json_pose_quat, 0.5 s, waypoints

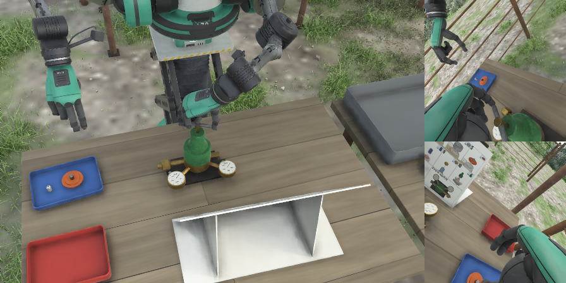R 457 -416 233, 0 0 -100, 100 0 0, 48, tips 15 15 124, 24 79 125, 6 79 125, -10 40 66, -21 39 60. L 529 -125 203, 0 0 -100, 41 91 0, 49, tips 15 -3 125, 15 -91 126, 6 -44 74, -9 -40 67, -21 -39 60. Base. Camera 1217 -322 982, -61 21 -76, 29 96 4
{"right": {"position": [0.457, -0.416, 0.233], "rotation": [0.002, -0.707, -0.707, 0.001], "gripper": 0.048, "thumb": [0.015, 0.015, 0.124], "index": [0.024, 0.079, 0.125], "middle": [0.006, 0.079, 0.125], "ring": [-0.010, 0.040, 0.066], "little": [-0.021, 0.039, 0.060]}, "left": {"position": [0.529, -0.125, 0.203], "rotation": [0.000, -0.210, -0.978, -0.002], "gripper": 0.049, "thumb": [0.015, -0.003, 0.125], "index": [0.015, -0.091, 0.126], "middle": [0.006, -0.044, 0.074], "ring": [-0.009, -0.040, 0.067], "little": [-0.021, -0.039, 0.060]}, "base": [0.000, 0.000, 0.000]}

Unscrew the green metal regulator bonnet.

{"left": {"gripper": 0.028, "thumb": [0.016, -0.019, 0.125], "index": [0.016, -0.074, 0.125], "middle": [0.006, -0.044, 0.071], "ring": [-0.009, -0.040, 0.064], "little": [-0.020, -0.039, 0.057]}}
